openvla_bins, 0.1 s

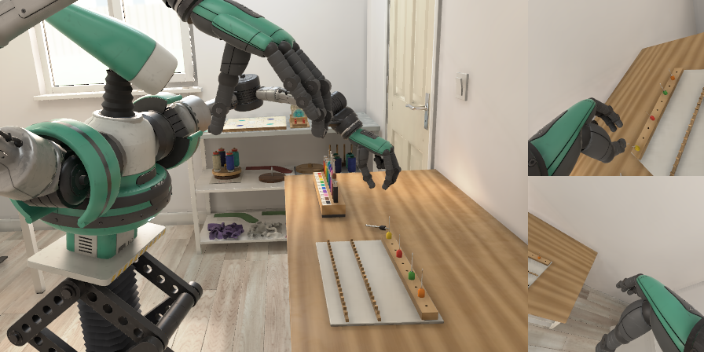R 3 -57 511, 5 96 28, 97 1 -24, 96, tips 15 -12 123, 21 106 124, 4 106 125, -13 107 122, -28 104 102. L 278 17 1129, 17 95 25, -84 1 54, 19, tips 15 -30 124, 24 -64 125, 7 -64 125, -10 -40 66, -21 -39 60. Base. Camera 522, -5 -96 -28

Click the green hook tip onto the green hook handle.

128 128 128 128 128 128 255 128 128 128 128 128 128 128 128 128 128 128 128 128 128 128 130 137 111 130 134 132 51 128 128 128 128 128 128 128 128 128 128 128 128 128 128 128 128 128 128
